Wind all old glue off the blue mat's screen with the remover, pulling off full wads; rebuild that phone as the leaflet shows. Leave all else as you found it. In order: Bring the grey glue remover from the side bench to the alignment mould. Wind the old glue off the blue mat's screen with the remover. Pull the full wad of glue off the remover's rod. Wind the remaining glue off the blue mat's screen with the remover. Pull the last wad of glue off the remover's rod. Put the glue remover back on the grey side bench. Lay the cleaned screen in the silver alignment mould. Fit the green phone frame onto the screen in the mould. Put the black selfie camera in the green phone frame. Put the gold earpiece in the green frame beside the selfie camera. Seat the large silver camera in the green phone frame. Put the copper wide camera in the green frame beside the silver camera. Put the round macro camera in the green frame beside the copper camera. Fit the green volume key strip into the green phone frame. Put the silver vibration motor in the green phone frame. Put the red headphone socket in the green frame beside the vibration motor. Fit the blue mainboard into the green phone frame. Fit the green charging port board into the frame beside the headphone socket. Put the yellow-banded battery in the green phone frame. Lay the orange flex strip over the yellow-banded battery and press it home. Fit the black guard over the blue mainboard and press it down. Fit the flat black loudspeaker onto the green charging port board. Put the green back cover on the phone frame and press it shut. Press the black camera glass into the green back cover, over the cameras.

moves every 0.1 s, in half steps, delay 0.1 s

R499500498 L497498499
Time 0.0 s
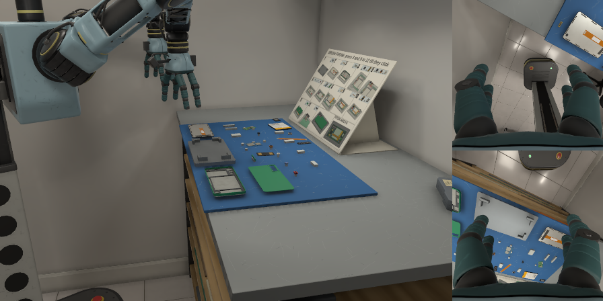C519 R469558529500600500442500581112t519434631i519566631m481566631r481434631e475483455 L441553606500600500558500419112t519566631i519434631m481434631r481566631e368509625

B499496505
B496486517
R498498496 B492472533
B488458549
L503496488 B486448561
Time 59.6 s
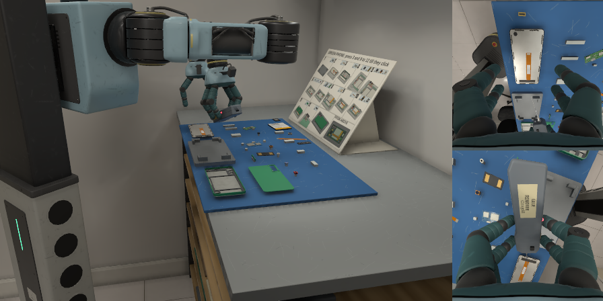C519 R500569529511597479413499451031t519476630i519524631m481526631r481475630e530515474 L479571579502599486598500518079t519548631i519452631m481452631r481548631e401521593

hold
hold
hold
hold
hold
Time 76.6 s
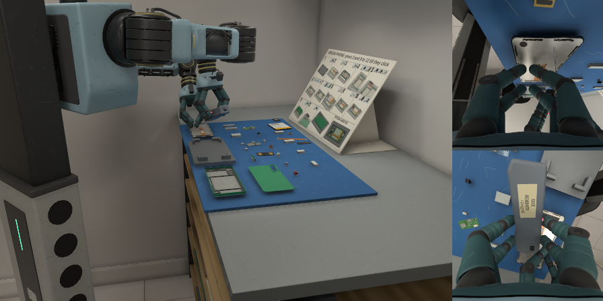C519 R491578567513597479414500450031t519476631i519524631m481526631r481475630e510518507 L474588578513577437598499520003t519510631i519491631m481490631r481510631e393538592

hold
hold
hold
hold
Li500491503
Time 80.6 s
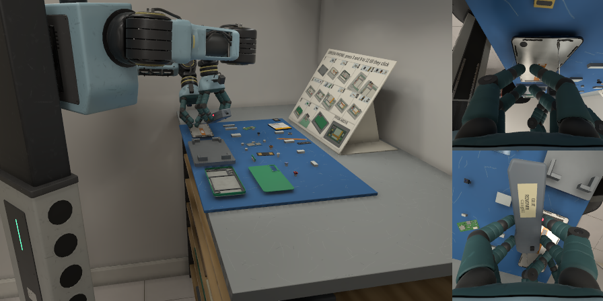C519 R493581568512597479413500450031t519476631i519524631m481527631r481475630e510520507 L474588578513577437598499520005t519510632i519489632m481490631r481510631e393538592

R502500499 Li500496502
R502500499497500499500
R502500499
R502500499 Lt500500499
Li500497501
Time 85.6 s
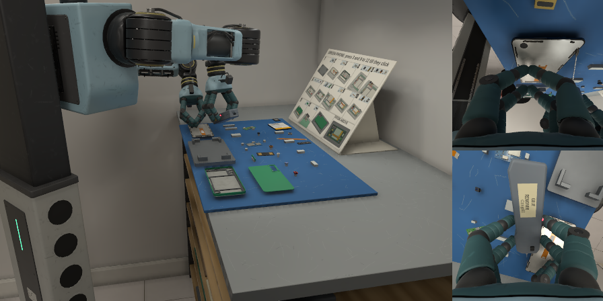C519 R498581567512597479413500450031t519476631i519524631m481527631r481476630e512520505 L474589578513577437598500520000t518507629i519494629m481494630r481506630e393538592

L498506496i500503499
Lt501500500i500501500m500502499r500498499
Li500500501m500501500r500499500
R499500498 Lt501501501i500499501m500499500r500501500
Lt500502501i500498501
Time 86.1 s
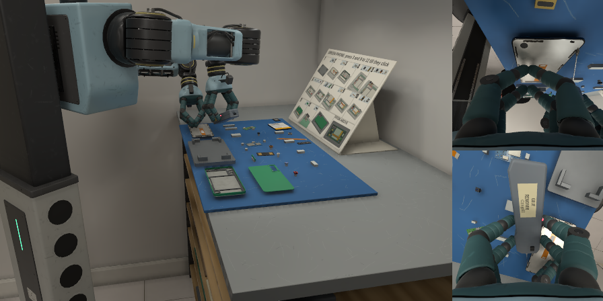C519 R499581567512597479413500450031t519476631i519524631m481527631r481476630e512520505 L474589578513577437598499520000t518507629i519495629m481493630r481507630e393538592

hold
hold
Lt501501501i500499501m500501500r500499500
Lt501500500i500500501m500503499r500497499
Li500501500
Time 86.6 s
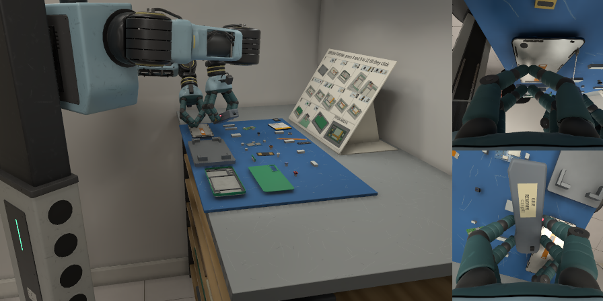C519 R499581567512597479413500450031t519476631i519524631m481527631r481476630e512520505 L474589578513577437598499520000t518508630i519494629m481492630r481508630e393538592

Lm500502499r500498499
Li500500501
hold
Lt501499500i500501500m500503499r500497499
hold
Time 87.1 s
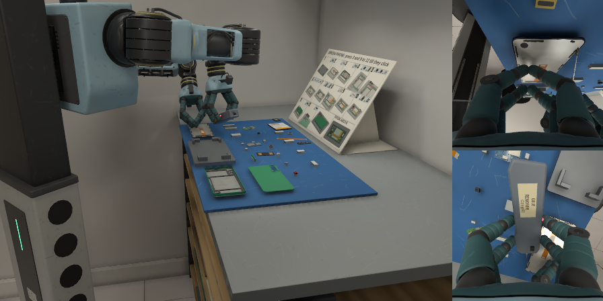C519 R499581567512597479413500450031t519476631i519524631m481527631r481476630e512520505 L474589578513577437598499520000t518508630i519495629m481493630r481507630e393538592

hold
hold
hold
Lm500502499r500498499
Li500500501
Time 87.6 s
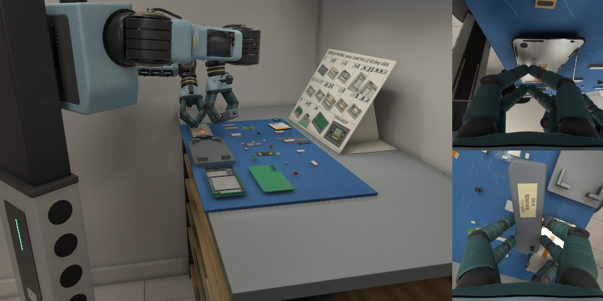C519 R499581567512597479413500450031t519476631i519524631m481527631r481476630e512520505 L474589578513577437598499520000t518508630i519495629m481493630r481507630e393538592

Ri499467484m499470489r499532485 Lm500501500r500499500
Lt500500501
hold
Li500498501m500501500r500499500
Lt501501500m500499500r500501500
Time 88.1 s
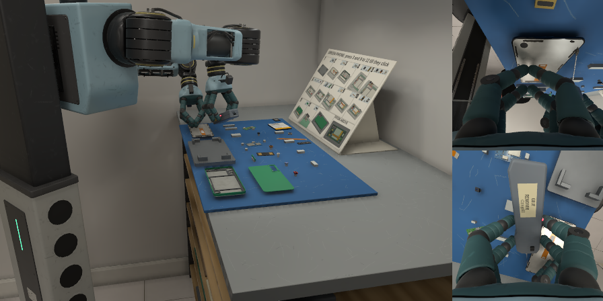C519 R499581567512597479413500450031t519476631i519524631m481527631r481476630e512520505 L474588578513577437598499520000t518508630i519495629m481493630r481507630e393538592

hold
Li500497501
hold
Li500498501m500501500r500499500
Lt501499500i500501500m500503499r500497499
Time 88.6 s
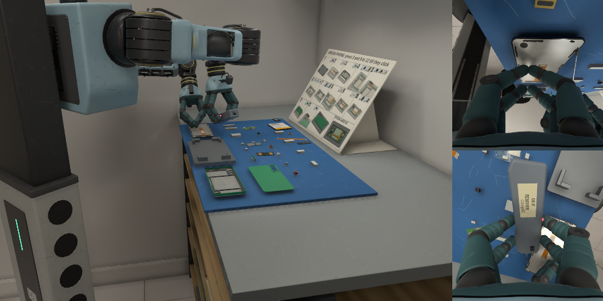C519 R499581567512597479413500450031t519476631i519524631m481527631r481476630e512520505 L474589578513577437598499520000t518508630i519494629m481492630r481508630e393538592

Lt501498500i500502500m500504499r500496499
hold
Lt501499500i500501500m500502499r500498499
Lt501500500i500500501m500501499r500499499
Li500499501m500500499r500500499
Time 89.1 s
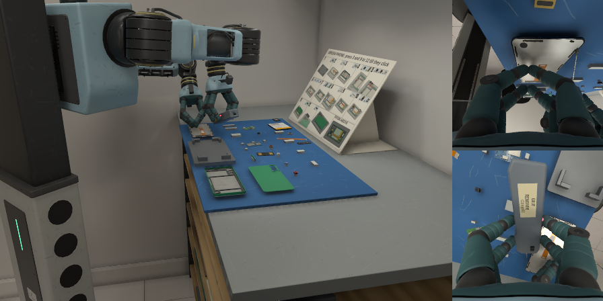C519 R499581567512597479413500450031t519476631i519524631m481527631r481476630e512520505 L474588578513577437598499520000t518508630i519494629m481493630r481507630e393538592

Lt500501501i500498501m500499500r500501500
hold
R501500497 Lm500501500
R500500496
Lm500500501
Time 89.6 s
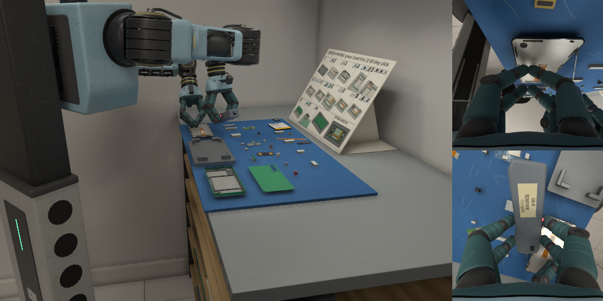C519 R499581566512597479413500450031t519476631i519524631m481527631r481476630e512520505 L474588578513577437598499520000t518508630i519494629m481492630r481508630e393538592

hold
R500500496 Li500497501m500499500
hold
R500500496 Lr500501501
Lt501502501
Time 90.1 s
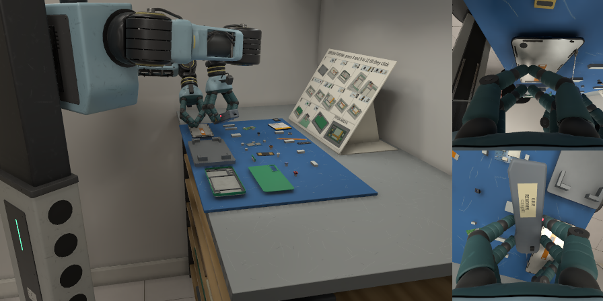C519 R499581566512597479413500450031t519476631i519524631m481527631r481476630e513520504 L474589578513577437598499520000t518507630i519494629m481492630r481508630e393538592

R500500496
hold
R500500496
hold
hold
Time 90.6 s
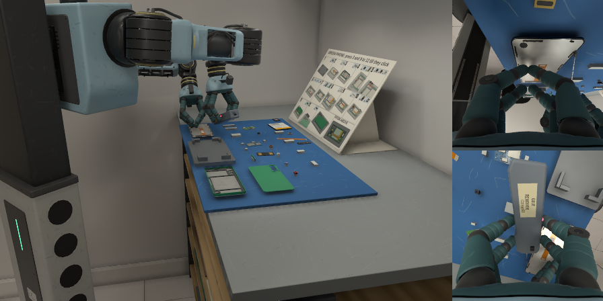C519 R499581565512597479413500450031t519476631i519524631m481527631r481476630e513520504 L474589578513577437598499520000t518508630i519494629m481492630r481509631e393538592

R500500496
hold
hold
R500500496
hold
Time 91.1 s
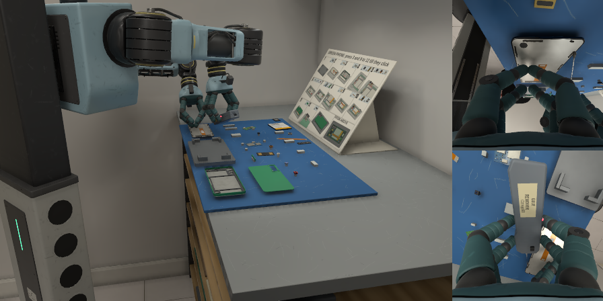C519 R499581565512597479413500450031t519476631i519524631m481527631r481476630e513520503 L474589578513577437598499520000t518508630i519494629m481492630r481509631e393538592

hold
R500500496
hold
hold
R500500496
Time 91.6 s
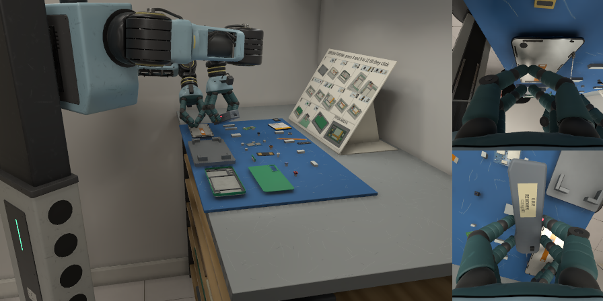C519 R499581565512597479413500450031t519476631i519524631m481527631r481476630e514520503 L474589578513577437598499520000t518508630i519494629m481492630r481509631e393538592

hold
Ri499467484m499470489r499532485
R500500496i499467484m499470489r499532485
Ri499467484m499470489r499532485
Ri499467484m499470489r499532485
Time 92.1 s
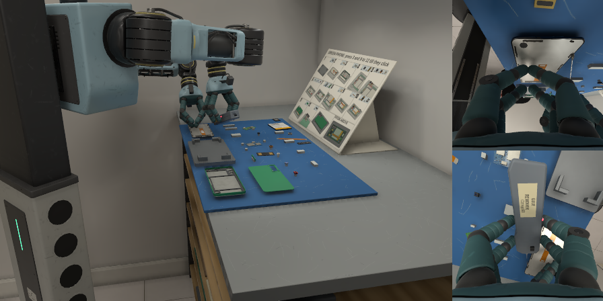C519 R499581564512597479413500450031t519476631i519524631m481527631r481476630e514520503 L474589578513577437598499520000t518508630i519494629m481492630r481509631e393538592

R500500496i499467484m499470489r499532485
Ri499467484m499470489r499532485
Ri499467484m499470489r499532485
R498500496i499467484m499470489r499532485
Ri499467484m499470489r499532485
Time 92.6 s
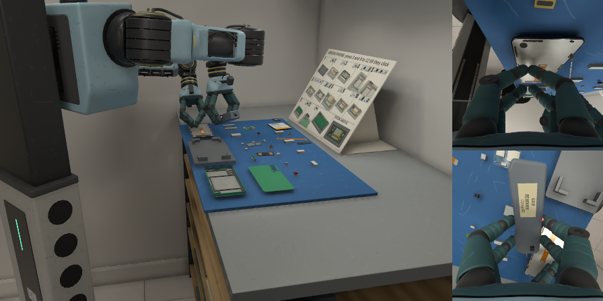C519 R499581564512597479413500450031t519476631i519524631m481527631r481476630e514520502 L474589578513577437598499520000t518508630i519494629m481492630r481509631e393538592

R500500496i499467484m499470489r499532485
Ri499467484m499470489r499532485
R500500496i499467484m499470489r499532485
Ri499467484m499470489r499532485
R500498496i499467484m499470489r499532485
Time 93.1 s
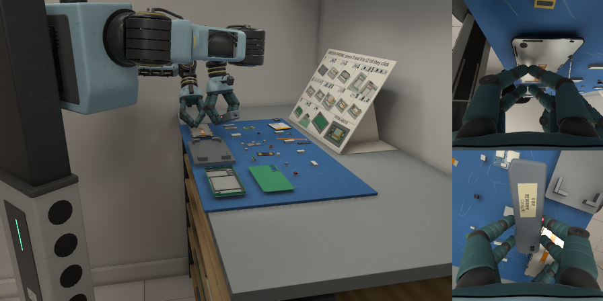C519 R499581563512597479413500450031t519476631i519524631m481527631r481476630e515520502 L474589578513577437598499520000t518508630i519494629m481492630r481509631e393538592

Ri499467484m499470489r499532485
R500500496i499467484m499470489r499532485
R500500496i499467484m499470489r499532485
Ri499467484m499470489r499532485
Ri499467484m499470489r499532485
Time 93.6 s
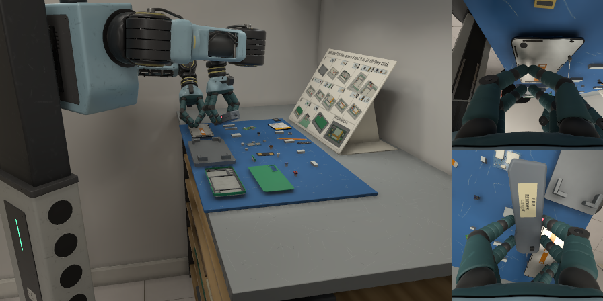C519 R499581563512597479413500450031t519476631i519524631m481527631r481476630e515520502 L474589578513577437598499520000t518508630i519494629m481492630r481509631e393538592

R500498496i499467484m499470489r499532485
R501494493i499467484m499470489r499532485
R501490488i499467484m499470489r499532485
R501488484i499467484m499470489r499532485
R501490479i499467484m499470489r499532485
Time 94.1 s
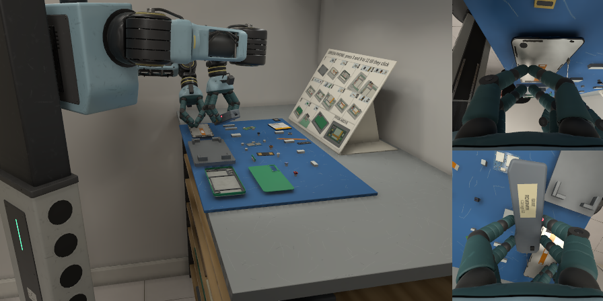C519 R500580562512597479413500450031t519476631i519524631m481527631r481476630e516520501 L474589578513577437598499520000t518508630i519494629m481492630r481509631e393538592

R502496477i499467484m499470489r499532485
R504504476i499467484m499470489r499532485
R505508482i499467484m499470489r499532485
R503510488i499467484m499470489r499532485
Ri499467484m499470489r499532485
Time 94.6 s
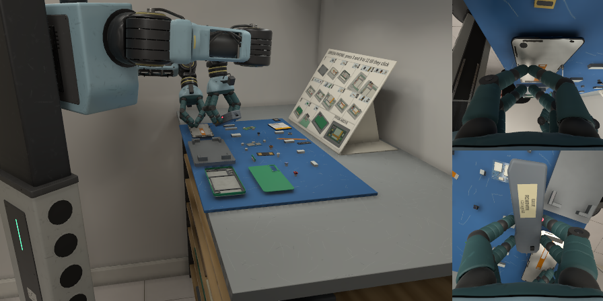C519 R500580558513597479413500450031t519476631i519524631m481527631r481476630e518520498 L474589578513577437598499520000t518508630i519494629m481492630r481509631e393538592

Ri499467484m499470489r499532485
Ri499467484m499470489r499532485
Ri499467484m499470489r499532485
Ri499467484m499470489r499532485
Ri499467484m499470489r499532485
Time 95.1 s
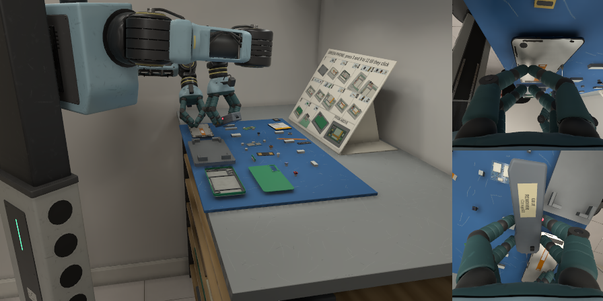C519 R500581557512597479413500450031t519476631i519524631m481527631r481476630e519520497 L474589578513577437598499520000t518508630i519494629m481492630r481509631e393538592

Ri499467484m499470489r499532485
Ri499467484m499470489r499532485
Ri499467484m499470489r499532485
Ri499467484m499470489r499532485
Ri499467484m499470489r499532485
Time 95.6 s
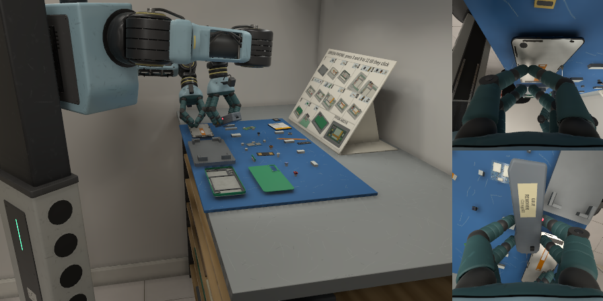C519 R500581557512597479413500450031t519476631i519524631m481527631r481476630e519520497 L474589578513577437598499520000t518508630i519494629m481492630r481509631e393538592

Ri499467484m499470489r499532485
Ri499467484m499470489r499532485
Ri499467484m499470489r499532485
Ri499467484m499470489r499532485
Ri499467484m499470489r499532485
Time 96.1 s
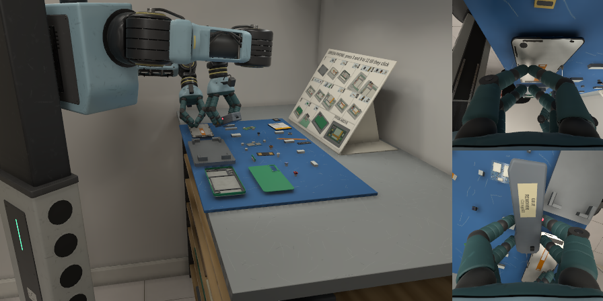C519 R500581557512597479413500450031t519476631i519524631m481527631r481476630e519520497 L474589578513577437598499520000t518508630i519494629m481492630r481509631e393538592

Ri499467484m499470489r499532485
Ri499467484m499470489r499532485
Ri499467484m499470489r499532485
Ri499467484m499470489r499532485
Ri499467484m499470489r499532485
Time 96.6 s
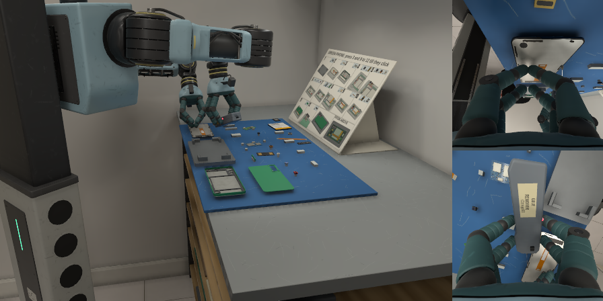C519 R500581557512597479413500450031t519476631i519524631m481527631r481476630e519520497 L474589578513577437598499520000t518508630i519494629m481492630r481509631e393538592

Ri499467484m499470489r499532485
Ri499467484m499470489r499532485
Ri499467484m499470489r499532485
Ri499467484m499470489r499532485
Ri499467484m499470489r499532485
